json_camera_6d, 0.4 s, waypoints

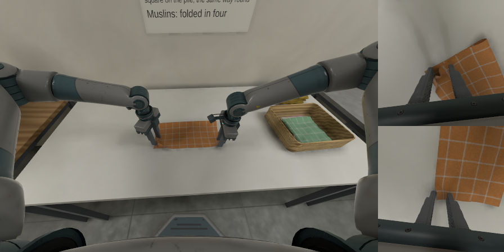R 158 80 664, -5 60 80, -2 -80 60, 26. L -171 70 672, 6 67 74, 31 -72 62, 37. Base. Head 0 49. Camera 576, 0 -66 -75
{"right": {"position": [0.158, 0.080, 0.664], "rotation": [-0.998, -0.018, -0.052, -0.017, -0.798, 0.603], "gripper": 0.026}, "left": {"position": [-0.171, 0.070, 0.672], "rotation": [-0.949, -0.197, 0.248, 0.312, -0.718, 0.623], "gripper": 0.037}, "base": [0.000, 0.000, 0.000], "head": [-0.001, 0.850]}

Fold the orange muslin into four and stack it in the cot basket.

{"right": {"position": [0.157, 0.091, 0.655], "rotation": [-0.999, -0.020, -0.051, -0.026, -0.647, 0.762], "gripper": 0.026}, "left": {"position": [-0.171, 0.082, 0.663], "rotation": [-0.961, -0.144, 0.236, 0.270, -0.669, 0.693], "gripper": 0.037}, "base": [0.000, 0.000, 0.000], "head": [-0.001, 0.848]}
